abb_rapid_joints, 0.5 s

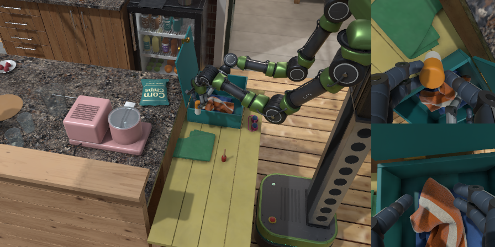R joints 4 9 86 44 -71 69, 642 -182 137, 53 -1 -85, -2 -100 0, 56, tips 0 -37 146, 12 36 147, -12 36 147. L joints -20 28 77 16 -67 156, 654 -12 214, 0 0 -100, 74 -67 0, 24, tips 0 21 145, 12 -21 146, -12 -19 146. Torso joints 760. Base. Camera 441 1347 1472, 14 -68 -72, -98 -20 -1
T_ROB_R: MoveAbsJ [3.8,9.1,85.5,44.5,-71.4,69.4], vmax, fine, tool0;
T_ROB_R: g_MoveTo 56.5;
T_ROB_R: Set_thumb [0.0,-37.3,145.5];
T_ROB_R: Set_index [11.5,36.4,146.6];
T_ROB_R: Set_middle [-11.5,36.2,146.8];
T_ROB_L: MoveAbsJ [-19.6,27.9,76.9,15.6,-67.4,156.4], vmax, fine, tool0;
T_ROB_L: g_MoveTo 23.9;
T_ROB_L: Set_thumb [0.0,21.0,145.2];
T_ROB_L: Set_index [11.5,-21.0,146.3];
T_ROB_L: Set_middle [-11.5,-19.1,146.3];
Set_torso [759.9];
Set_base [0.0,0.0,0.0];

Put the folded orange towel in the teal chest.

T_ROB_R: MoveAbsJ [4.2,14.3,76.4,44.7,-72.0,69.4], vmax, fine, tool0;
T_ROB_R: g_MoveTo 64.4;
T_ROB_R: Set_thumb [0.0,-41.3,145.5];
T_ROB_R: Set_index [11.5,40.4,146.6];
T_ROB_R: Set_middle [-11.5,40.2,146.8];
T_ROB_L: g_MoveTo 9.0;
T_ROB_L: Set_thumb [0.0,8.0,141.1];
T_ROB_L: Set_index [11.5,-8.1,141.6];
T_ROB_L: Set_middle [-11.5,-10.4,143.6];
Set_base [0.0,-0.1,0.0];
